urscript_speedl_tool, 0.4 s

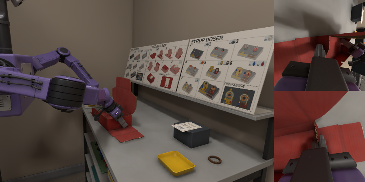R -65 344 854, 50 82 29, 50 0 -87, 7. L -181 326 1060, 60 68 -42, 15 -62 -77, 0. Base. Camera 1225, 0 18 98, 100 -2 0

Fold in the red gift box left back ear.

speedl(in_tool([0.000, 0.000, 0.000, 0.00, 0.00, 0.00]), a=5) # right
rq_move(255) # right
speedl(in_tool([0.037, 0.056, 0.072, 0.00, -0.29, -0.28]), a=5) # left
rq_move(255) # left
set_base([0.000, 0.000, 0.000])
